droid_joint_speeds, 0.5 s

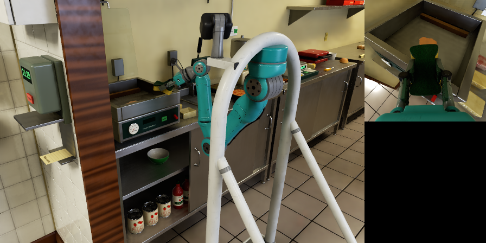R joints 0 28 142 28 -111 168, 830 100 1154, 76 43 -49, 55 -83 11, 38. Camera -333 1002 1590, 69 -61 -40, -66 -75 0

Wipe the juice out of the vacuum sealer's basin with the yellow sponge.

[-0.01, 0.01, -0.01, -0.02, 0.00, 0.01, 0.62]
